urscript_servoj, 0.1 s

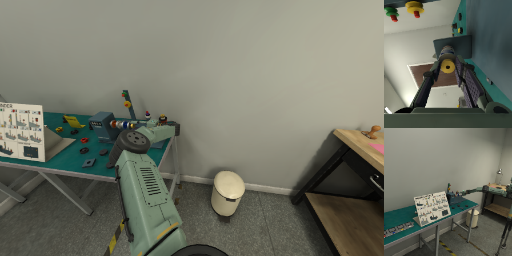R joints -46 100 126 69 149 101 -20, 822 443 115, 1 100 -1, -14 0 -99, 34. Torso joints 608. Base. Camera 243 12 554, 80 11 -58, 14 -99 0
servoj([-0.8055, 1.7523, 2.1920, 1.1982, 2.5972, 1.7545, -0.3561])
rq_move(184)
set_torso([0.608])
set_base([0.000, 0.000, 0.0000])

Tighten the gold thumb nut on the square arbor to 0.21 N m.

servoj([-0.7772, 1.7850, 2.2613, 1.1954, 2.5287, 1.7320, -0.0571])
rq_move(199)
set_base([0.000, 0.000, 0.0001])
